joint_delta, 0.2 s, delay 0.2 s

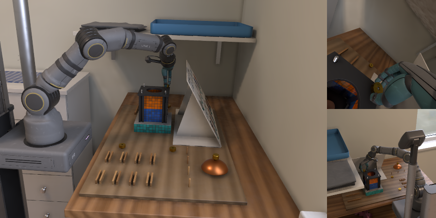R joints -2 38 43 71 3 54 -52, 479 337 996, 0 0 -100, 13 99 0, 20, tips 13 23 105, 21 55 106, 5 55 106. Torso joints 495. Base. Camera 551 -955 1344, -6 94 -34, 100 7 3

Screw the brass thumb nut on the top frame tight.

R499502499497499504500484t501511497i498492498m500496498 B500500500
